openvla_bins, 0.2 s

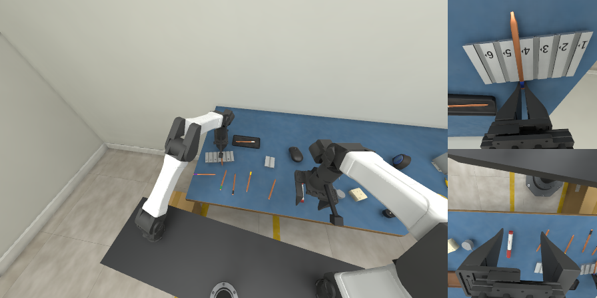R 308 206 545, 0 66 75, -97 -17 15, 75. L -15 5 877, -3 41 91, -100 4 -5, 7. Camera 701, 0 -63 -78

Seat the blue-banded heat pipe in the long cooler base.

128 128 128 128 128 128 255 123 127 121 125 126 131 7
